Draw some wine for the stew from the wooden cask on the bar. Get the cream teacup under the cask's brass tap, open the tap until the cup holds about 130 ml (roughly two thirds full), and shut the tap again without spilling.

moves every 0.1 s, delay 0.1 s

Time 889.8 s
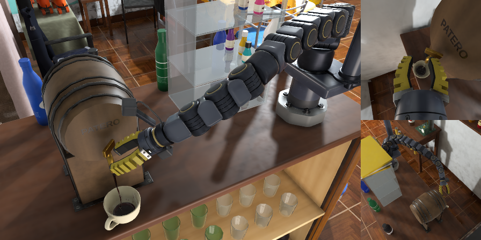C540 R468615357417556500500500600034e546571385

R496499489
R495499490
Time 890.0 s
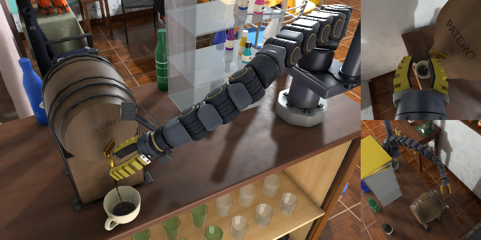C540 R467614353417556500500500600034e545574383

R495501492
R497501495
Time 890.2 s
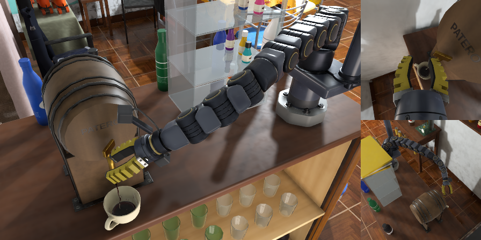C540 R466614351417556500500500600034e544576382

hold
hold
